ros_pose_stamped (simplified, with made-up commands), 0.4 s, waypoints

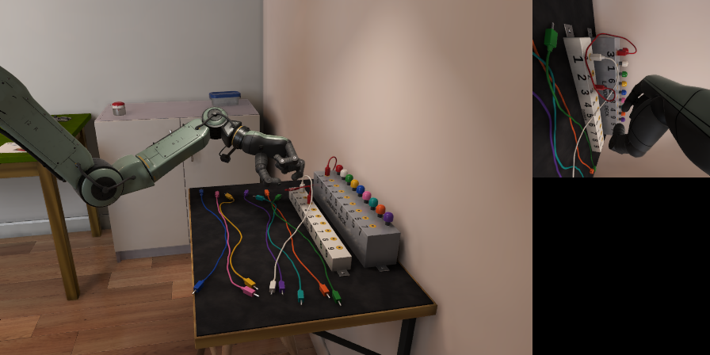R 747 59 118, 18 -80 -57, 98 12 14, 16, tips 22 32 129, 23 81 131, 8 52 90, -13 48 80. Base. Camera 443 -872 529, 24 90 -38, 97 -25 0
pose: {position: {x: 0.7469, y: 0.0585, z: 0.1176}, orientation: {x: 0.613, y: 0.640, z: -0.258, w: 0.385}}
gripper: {position: 0.0161}
thumb: {thumb_x: 0.0224, thumb_y: 0.0316, thumb_z: 0.1290}
index: {index_x: 0.0230, index_y: 0.0814, index_z: 0.1305}
middle: {middle_x: 0.0082, middle_y: 0.0522, middle_z: 0.0896}
ring: {ring_x: -0.0134, ring_y: 0.0483, ring_z: 0.0797}
base: {forward: 0.0000, left: 0.0000, turn_left: 0.000}

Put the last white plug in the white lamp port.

pose: {position: {x: 0.7075, y: -0.0329, z: 0.1100}, orientation: {x: 0.745, y: 0.502, z: -0.324, w: 0.297}}
gripper: {position: 0.0169}
thumb: {thumb_x: 0.0225, thumb_y: 0.0312, thumb_z: 0.1290}
index: {index_x: 0.0226, index_y: 0.0821, index_z: 0.1305}
middle: {middle_x: 0.0082, middle_y: 0.0522, middle_z: 0.0897}
ring: {ring_x: -0.0134, ring_y: 0.0482, ring_z: 0.0796}
